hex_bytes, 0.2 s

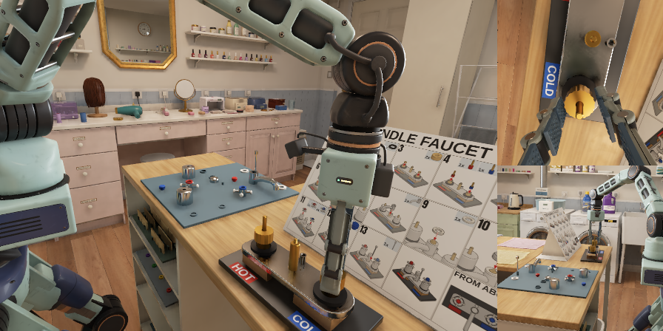R 135 267 348, 0 100 -1, 42 0 91, 41. Base. Camera 362, 1 31 95, 100 -3 0

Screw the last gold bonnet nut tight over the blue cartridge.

7FF806802800800800CB4800800800
